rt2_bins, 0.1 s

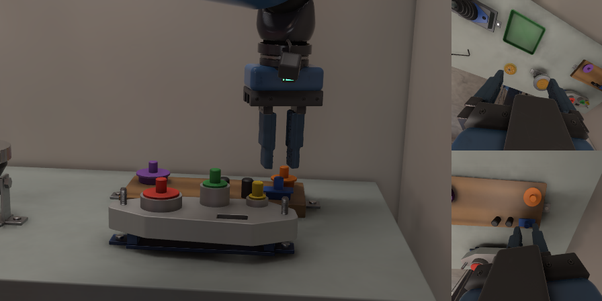R 412 -556 75, 0 0 -100, 0 -100 0, 25. L 531 -68 273, 0 0 -100, 0 -100 0, 94. Camera -465 -317 293, 96 -18 -23, -18 -98 3

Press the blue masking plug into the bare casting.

0 128 128 128 128 128 128 188 128 128 128 128 128 128 0
